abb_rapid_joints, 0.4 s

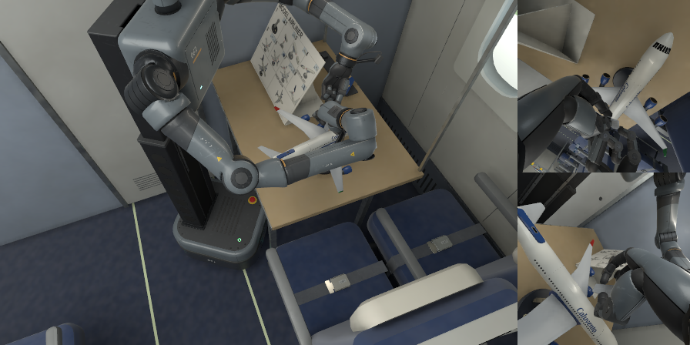R joints 45 23 -38 67 -84 93 66, 487 33 1058, 3 38 -92, -81 55 20, 7, tips 17 29 108, 25 59 109, 6 45 65, -13 42 58. L joints 43 58 -48 91 -77 82 -36, 496 84 1084, 5 -89 -45, 48 -38 79, 0, tips 16 -38 123, 24 -51 124, 6 -45 64, -13 -42 57. Torso joints 812. Base. Camera 530 -736 1939, -20 51 -84, 96 27 -6
T_ROB_R: MoveAbsJ [44.5,23.2,-37.8,67.5,-83.6,93.2,65.6], vmax, fine, tool0;
T_ROB_R: g_MoveTo 6.9;
T_ROB_R: Set_thumb [17.5,28.5,107.7];
T_ROB_R: Set_index [25.0,59.0,109.3];
T_ROB_R: Set_middle [5.6,44.9,65.3];
T_ROB_R: Set_ring [-13.5,42.5,57.9];
T_ROB_L: MoveAbsJ [43.1,57.7,-48.1,91.0,-77.0,82.3,-35.9], vmax, fine, tool0;
T_ROB_L: g_MoveTo 0.0;
T_ROB_L: Set_thumb [15.7,-38.4,122.9];
T_ROB_L: Set_index [23.8,-50.8,124.3];
T_ROB_L: Set_middle [5.6,-44.8,63.7];
T_ROB_L: Set_ring [-13.5,-42.0,56.9];
Set_torso [811.6];
Set_base [0.0,0.0,0.0];

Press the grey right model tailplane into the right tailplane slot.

T_ROB_R: MoveAbsJ [44.5,23.2,-37.8,67.4,-83.6,93.2,65.6], vmax, fine, tool0;
T_ROB_R: g_MoveTo 20.7;
T_ROB_R: Set_thumb [17.0,20.3,107.8];
T_ROB_R: Set_index [26.2,70.9,109.4];
T_ROB_R: Set_middle [5.6,44.9,71.3];
T_ROB_R: Set_ring [-13.5,41.5,62.9];
T_ROB_L: Set_thumb [18.4,-49.8,119.4];
T_ROB_L: Set_index [22.9,-39.5,119.3];
T_ROB_L: Set_middle [5.6,-44.9,63.7];
T_ROB_L: Set_ring [-13.3,-41.3,57.5];
